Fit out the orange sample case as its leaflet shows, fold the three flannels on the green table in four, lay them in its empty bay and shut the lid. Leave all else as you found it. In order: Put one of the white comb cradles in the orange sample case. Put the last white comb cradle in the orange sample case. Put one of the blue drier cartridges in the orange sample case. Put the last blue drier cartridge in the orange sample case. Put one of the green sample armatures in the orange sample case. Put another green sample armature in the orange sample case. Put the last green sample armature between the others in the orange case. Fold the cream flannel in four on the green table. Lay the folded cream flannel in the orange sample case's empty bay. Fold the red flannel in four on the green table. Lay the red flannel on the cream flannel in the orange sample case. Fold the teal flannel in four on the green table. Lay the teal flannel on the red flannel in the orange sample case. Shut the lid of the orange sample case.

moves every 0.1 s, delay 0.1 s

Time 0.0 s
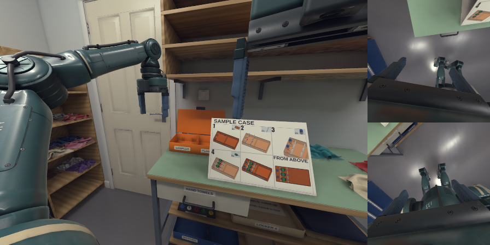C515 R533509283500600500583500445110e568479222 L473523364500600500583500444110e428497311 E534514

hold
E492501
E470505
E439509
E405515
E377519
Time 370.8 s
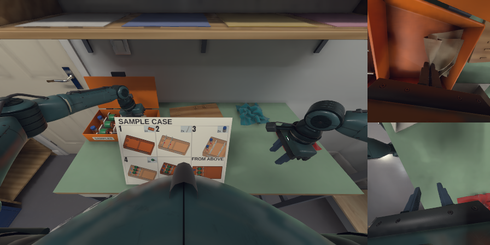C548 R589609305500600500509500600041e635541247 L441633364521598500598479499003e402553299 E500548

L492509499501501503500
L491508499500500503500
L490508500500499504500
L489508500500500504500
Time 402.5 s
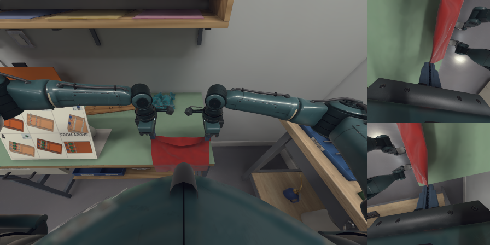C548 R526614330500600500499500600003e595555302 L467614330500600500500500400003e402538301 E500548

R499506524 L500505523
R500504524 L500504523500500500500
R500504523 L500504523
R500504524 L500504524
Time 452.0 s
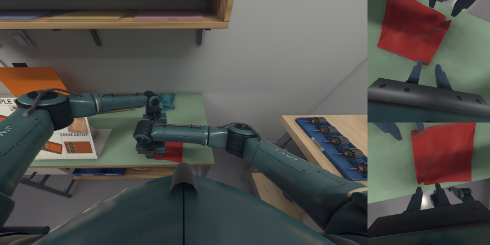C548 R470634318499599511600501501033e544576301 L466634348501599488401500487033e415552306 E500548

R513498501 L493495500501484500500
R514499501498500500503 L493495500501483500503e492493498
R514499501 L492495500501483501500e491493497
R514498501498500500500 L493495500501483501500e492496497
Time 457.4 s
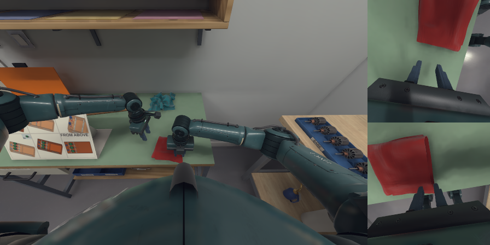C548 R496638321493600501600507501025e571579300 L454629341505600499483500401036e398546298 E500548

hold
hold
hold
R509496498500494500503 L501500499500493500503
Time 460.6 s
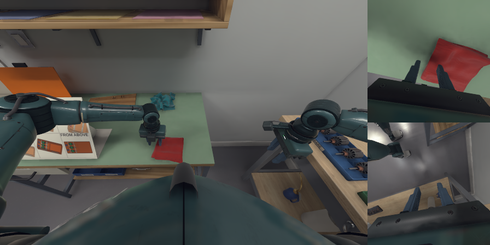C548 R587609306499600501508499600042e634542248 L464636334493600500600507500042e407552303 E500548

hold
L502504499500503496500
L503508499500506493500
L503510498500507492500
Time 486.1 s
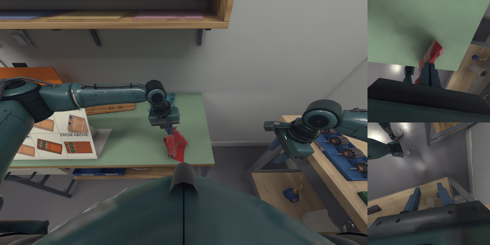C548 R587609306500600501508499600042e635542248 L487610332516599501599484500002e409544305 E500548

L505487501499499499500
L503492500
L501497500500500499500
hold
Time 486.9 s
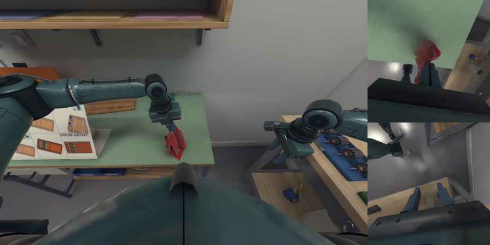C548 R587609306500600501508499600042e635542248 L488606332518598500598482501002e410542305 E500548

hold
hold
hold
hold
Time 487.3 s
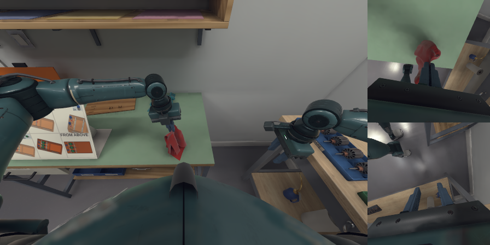C548 R587609306500600501508499600042e635542248 L488606332518598500598482501002e410542305 E500548

hold
hold
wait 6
L500500501
L500500503 B498500500
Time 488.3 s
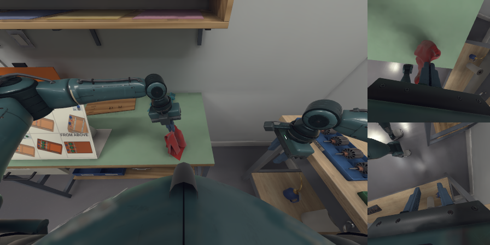C548 R587609306500600501508499600042e635542248 L488606332518598500598482501002e410542305 E500548

L501500505 B495501500
L501500506 B493501500
L500500507 B492500500
L500500509 B490500500
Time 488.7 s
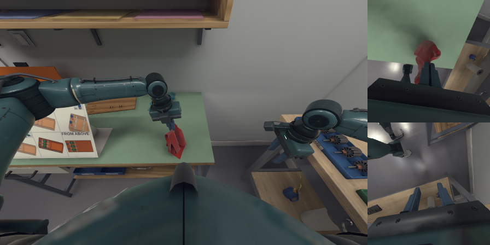C548 R588609306500600501508499600042e635542248 L489606335518598500598482500002e411543306 E500548

L501500511e506496503 B489500500
L501499511 B487501501
L500500513 B486501501
L501500514 B485501500
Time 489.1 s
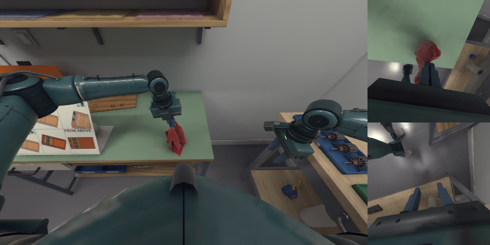C548 R587609306500600501508499600042e635542248 L489606340517598500598483501002e413542306 E500548

L501500515 B485500500
L502500516 B484500500
L501500516 B483501501
L501500516 B483501500
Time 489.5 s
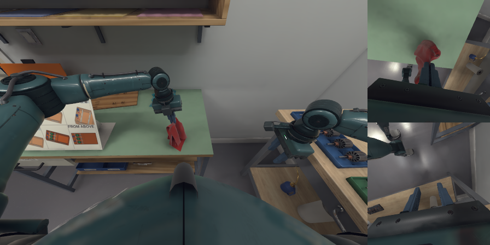C548 R587609306500600501508499600042e635542249 L489606346518598500598482500002e415542308 E500548

L500500515 B483501500
L501500516 B483501500
L501500516 B483501501
L501500515500500500500 B484500501
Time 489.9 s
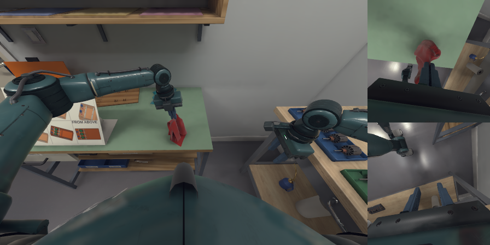C548 R587609306500600501508499600042e634542248 L490606353517598501598483500002e420543309 E500548

L501500514 B485500500
L501500514 B486501500
L501500512 B487501500
L500500511 B488501501
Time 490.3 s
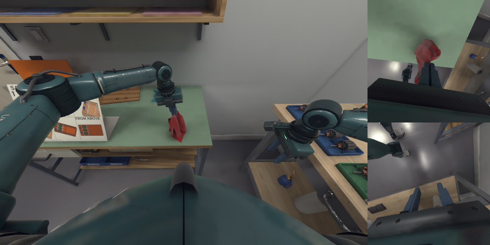C548 R587609306500600501508499600042e634542249 L490606358517598501598483500002e423544311 E500548

L501500509 B490500500
L501500508 B492500500
L500500506 B494500500
L500500505 B495500500
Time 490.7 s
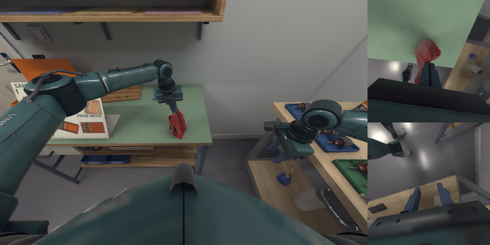C548 R587609306500600501508499600042e634542248 L490606362517598501598483500002e426544311 E500548

B497500500
hold
hold
L500500501499500500500
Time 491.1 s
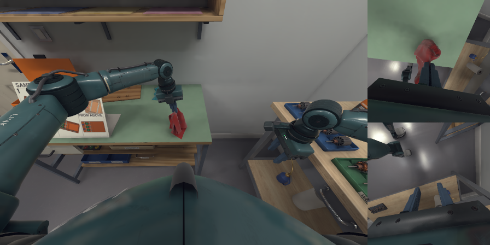C548 R587609306500600501508499600042e635542248 L490606363517598501598483500002e427544311 E500548

hold
hold
hold
hold
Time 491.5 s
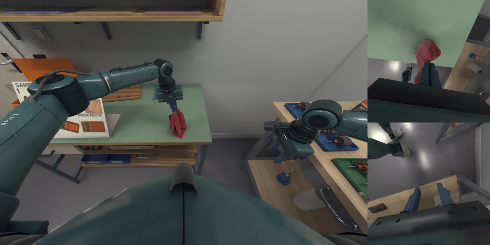C548 R587609306500600501508499600042e635542248 L491606363517598500598483500002e428544311 E500548

hold
hold
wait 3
R490502505503506501497
R480503511506512503500
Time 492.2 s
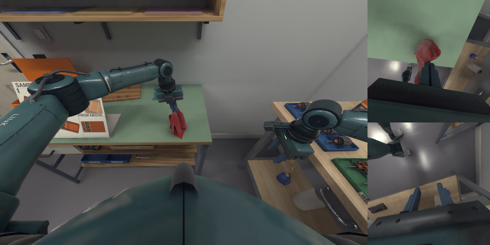C548 R587609306500600501509499600042e635542248 L491606363517598500598483500002e428544311 E500548

R475504513508515503496
R475503513508516503500
R475503513508516504500
R475504514508515504497
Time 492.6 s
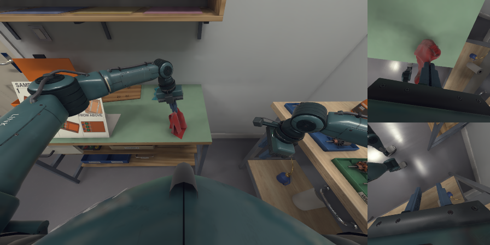C548 R576611312496599514533488594038e633545255 L490606363517598500598483500002e428544311 E500548

R476504514508515503500
R476503513508515503500
R476503513509516504500
R476503513509515504497
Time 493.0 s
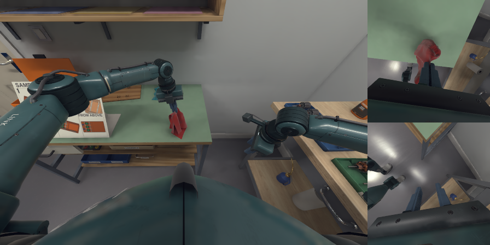C548 R566612318496596527553480582035e630549262 L490606363517598500598483500002e428544311 E500548

R476503513508515503500
R476503513508515503500
R477503514508516504500
R477503513508516504500e484513523
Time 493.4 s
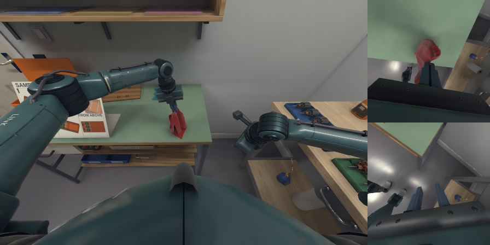C548 R557614322498593537569474568032e626554269 L491606363517598500598483500002e428544311 E500548

R478504509508515506500
R478505504508513509497
R478506501508512511497
R478505501509513511500
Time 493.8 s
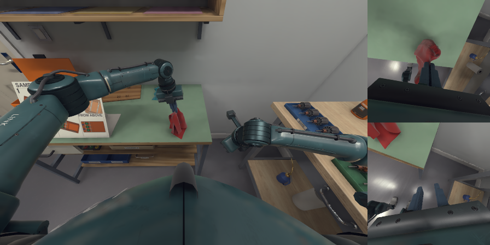C548 R546616326497587549585477547029e619562277 L490606363517598500598483500002e428544311 E500548

R479505502509513511500
R479506502508513511500
R479506501508512511500
R479505501508513511500
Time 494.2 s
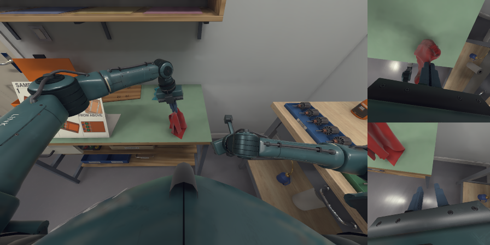C548 R538618326494581559594485530029e616568278 L490606363517598500598483500002e428544311 E500548

R479505501508513511500
R479505502509513511500
R479505502509513510500e479523503
R479505501508513510500e478522503
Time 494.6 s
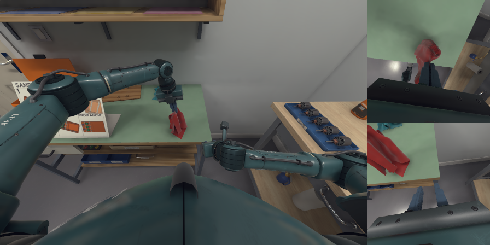C548 R529620327495571571600499508029e606581279 L490606363517598500598483500002e428544311 E500548

R480505501508512511500
R480506501508512511500
R480505501509513511500
R480505502509513511500
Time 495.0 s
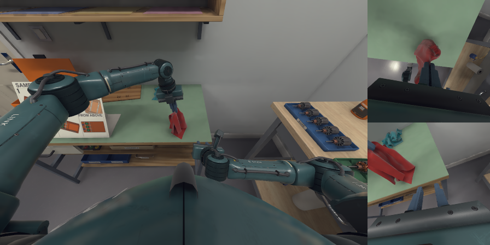C548 R520622328498561579598515491029e596590278 L490606363517598500598483500002e428544311 E500548

R481505502508510512500
R483504502507508513500e485513496
R484504502506506514500
R483504503507506514500
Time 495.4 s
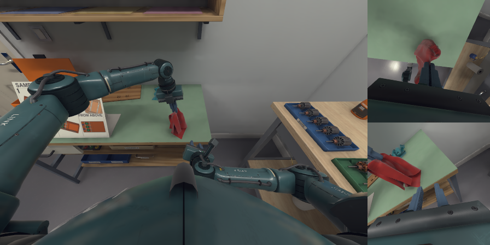C548 R514624328499553585593532482029e590596276 L491606363517598500598483500002e428544311 E500548

R483504503507506514500
R483504503507506514500
R484505502507506514500
R484504502507507514500
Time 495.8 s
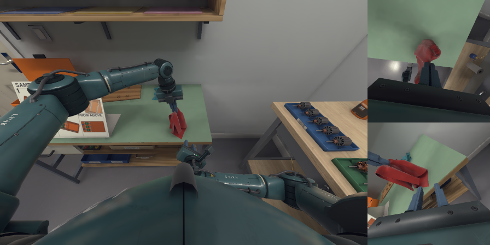C548 R507626329496544590583552478029e584601273 L491606363517598500598483500002e428544311 E500548

R484504503507507514500e483508495
R484504503507506514500
R484504503507506514500
R484504502506506515500
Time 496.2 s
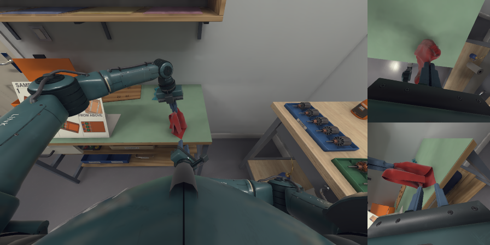C548 R500628331497534594568569477029e577605270 L490606363517598500598483500002e428544311 E500548

R484504502507506515500
R486504502506506513500
R491503501504504508500
hold
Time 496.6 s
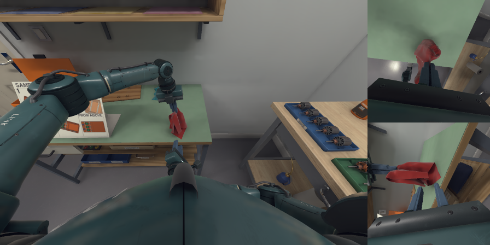C548 R494629331500525597551583479029e568608267 L490606363517598500598483500002e428544311 E500548

hold
hold
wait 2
R501500501
hold
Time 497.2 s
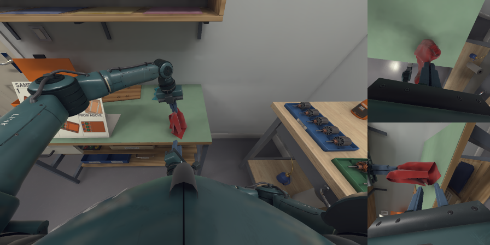C548 R493630331500524597550584479029e567608267 L491606363517598500598483500002e428544311 E500548

hold
hold
R499502506503500500500
R497505512505500500497e494498507
R496506516506500500500e492497509
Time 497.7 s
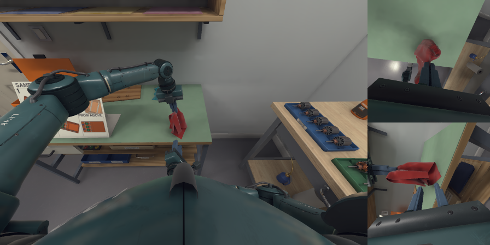C548 R494630332500523597550584480029e567608267 L490606363517598500598483500002e428544311 E500548

R496506516506500500500
R497506515507500500500
R497506514506500500500
R498504512504500500500
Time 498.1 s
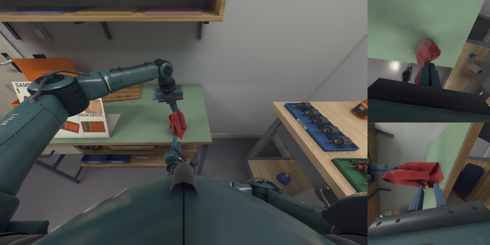C548 R492632339500514599550586488026e563607270 L490606363517598500598483500002e428544311 E500548

R499501510502500501497
R500500508501500500497
R500500507
R500500507500500500500
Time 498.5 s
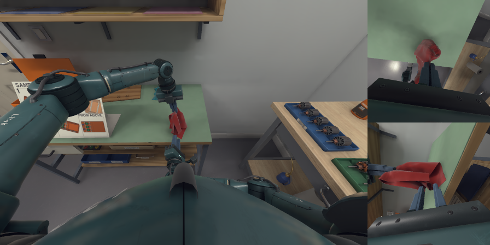C548 R491633344500509600550586492023e561607271 L490606363517598500598483500002e428544311 E500548

R500500507
R500500507
R499499507501500500500
R499499507
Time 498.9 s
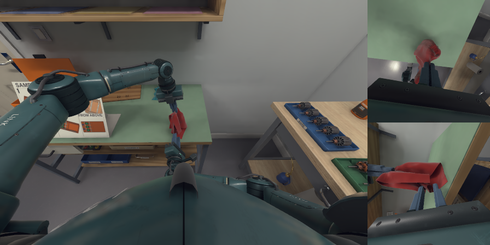C548 R492633346500509600550586492023e560606273 L490606363517598500598483500002e428544311 E500548

R500498507
R501498506
R500498506
R500499505
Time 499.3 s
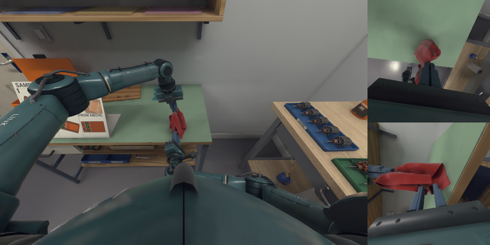C548 R491633349500508600550586493023e559605274 L490606363517598500598483500002e428544311 E500548

R500499505
R500499505
R500499506e500497506
hold
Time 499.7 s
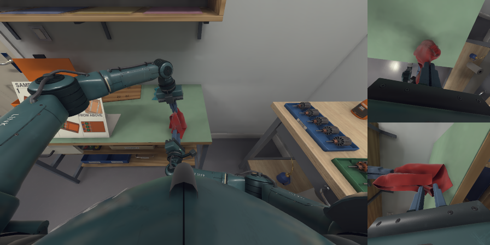C548 R491632351500508600550586493023e559605274 L490606363517598500598483500002e428544311 E500548

hold
hold
hold
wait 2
R499500502500500500503
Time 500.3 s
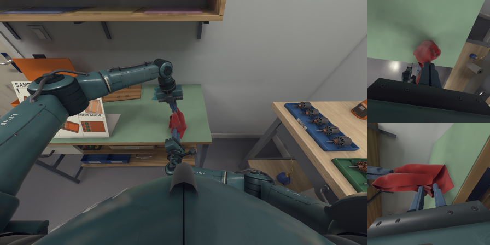C548 R491632352500509600550586493023e559604276 L491606363517598500598483500002e428544311 E500548

R499500504
R499501505501500500500
R499501505
R499501505
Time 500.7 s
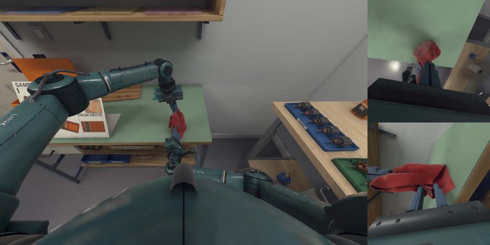C548 R491632354500508600550586493026e558604276 L490606363517598500598483500002e428544311 E500548

R499500505
R499501503
hold
hold
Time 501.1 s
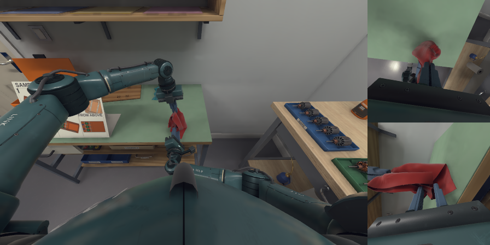C548 R491633355500508600550586493026e557604277 L490606363517598500598483500002e428544311 E500548

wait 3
R500499500501500500496
R500499500501499500492
R499498500
R499498501500500501495
hold
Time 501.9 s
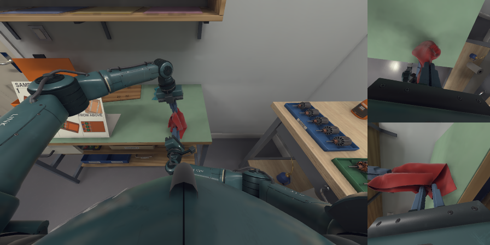C548 R491632355499507600550586494018e558604277 L490606363517598500598483500002e428544311 E500548

R499499500500500500497
hold
R500499500500500500497
R500499501
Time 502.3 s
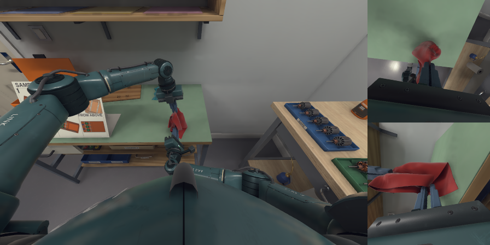C548 R490632355499507600550587494005e557604277 L490606363517598500598483500002e428544311 E500548

R499498501500500500495
hold
hold
R500499500
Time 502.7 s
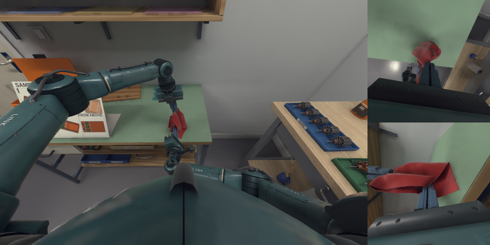C548 R490631356499507600550587494002e557603277 L491606363517598500598483500002e428544311 E500548

hold
hold
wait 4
R500499496500500497500
R500498493500500495500
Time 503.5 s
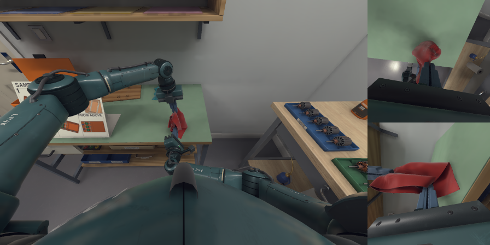C548 R490631355500507600551586494002e557604277 L490606363517598500598483500002e428544311 E500548

R500498491500500494500
R500497491500500494500
R500497491500499494500
R500497491500499494500
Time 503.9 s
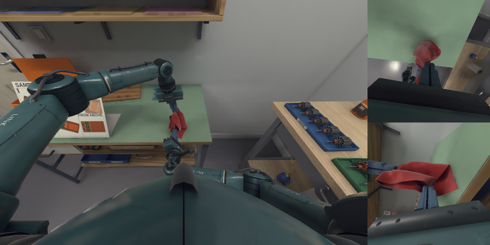C548 R490629352500507600557582494002e558604276 L490606363517598500598483500002e428544311 E500548

R501497491500500493500
R501497491500500493500
R500495493500499490500e503498503
R499492496501499487500e503496506
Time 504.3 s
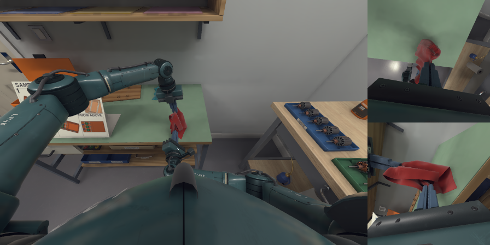C548 R490628348500507600567574495002e560604276 L490606363517598500598483500002e428544311 E500548

R499489498501499486500
R499490498500499486500
R500490498500499486500
R500490498500499486500
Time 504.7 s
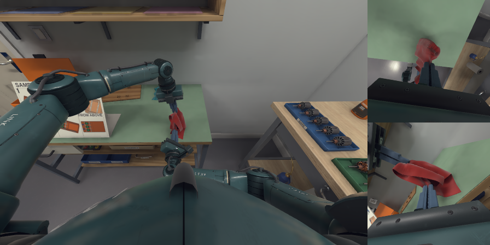C548 R490624347499507600581559497002e562603278 L490606363517598500598483500002e428544311 E500548

R500490498500499485500
R500490498500500485500
R499490498500499486500
R499490497500499487500e501494507
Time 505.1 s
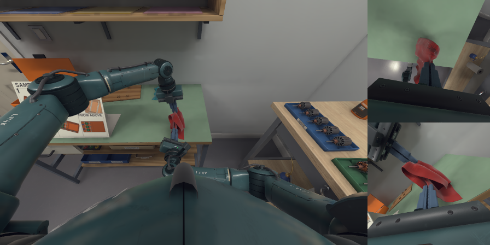C548 R490619346500507600591541498002e562602279 L490606363517598500598483500002e428544311 E500548

R500494498500500491500
hold
hold
hold
